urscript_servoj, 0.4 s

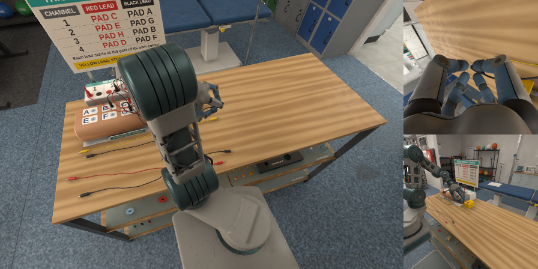R joints -45 31 7 130 57 33 -60, 471 -69 989, 8 -71 -70, 82 44 -36, 19, tips 0 -19 156, 19 0 156, 0 19 156, -16 0 155. Torso joints 566. Base. Head -18 56. Camera 6 141 1526, 53 -17 -83, -31 -95 0
servoj([-0.7793, 0.5495, 0.1272, 2.2703, 0.9981, 0.5692, -1.0462])
rq_move(225)
set_thumb([0.000, -0.019, 0.156])
set_index([0.019, 0.000, 0.156])
set_middle([0.000, 0.019, 0.156])
set_ring([-0.016, 0.000, 0.155])
set_torso([0.566])
set_base([0.000, 0.000, 0.0000])
set_head([-0.3161, 0.9744])

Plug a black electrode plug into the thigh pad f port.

servoj([-0.5272, 0.6597, -0.0746, 2.1697, 0.7509, 0.7388, -1.2003])
rq_move(226)
set_thumb([0.000, -0.019, 0.155])
set_index([0.017, 0.000, 0.155])
set_middle([0.000, 0.019, 0.155])
set_base([0.000, 0.000, -0.0003])
set_head([-0.3143, 0.9741])
